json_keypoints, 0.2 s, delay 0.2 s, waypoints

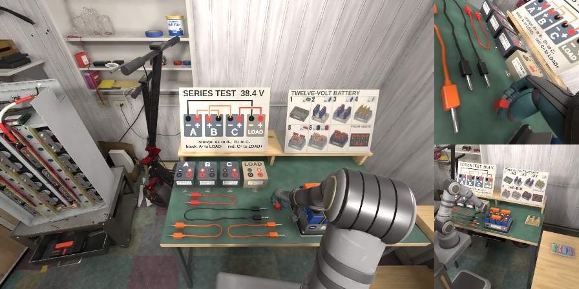R 442 -33 23, 0 0 -100, 80 60 0, 15, tips 13 25 104, 18 52 105, 4 51 105. Base. Camera 24 169 689, 75 9 -65, 12 -99 0
{"arm": {"points": [441.0, -33.3, 142.5, 427.6, -43.5, 22.5, 455.4, -22.8, 22.6], "thumb": [12.6, 24.6, 104.5], "index": [18.0, 52.2, 105.1], "middle": [3.8, 51.4, 104.6]}, "base": [0.0, 0.0, 0.000]}

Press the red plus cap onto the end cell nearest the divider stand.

{"arm": {"points": [439.6, -45.6, 219.2, 431.3, -51.7, 99.2, 447.5, -39.6, 99.1], "thumb": [14.0, 36.1, 101.5], "index": [17.4, 45.3, 103.2], "middle": [3.8, 48.0, 103.2]}, "base": [0.0, 0.9, 0.000]}
